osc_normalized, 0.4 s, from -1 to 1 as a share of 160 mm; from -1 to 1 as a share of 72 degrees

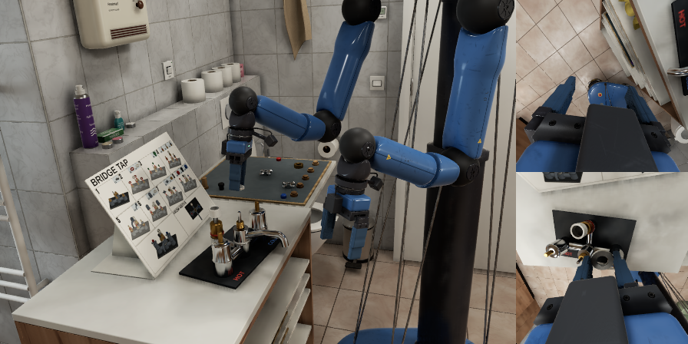R 561 -124 1084, 18 3 -98, -60 -79 -13, 40. L 464 215 1033, 20 0 -98, 0 -100 0, 94. Base. Camera 1003 980 1564, -39 -85 -36, -90 44 -7

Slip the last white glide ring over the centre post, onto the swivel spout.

[0.151, 0.364, 0.008, -0.023, 0.097, 0.073, 0.31, 0.000, 0.000, 0.000, 0.000, 0.000, 0.000, -1.00, 0.000, 0.000, 0.000]
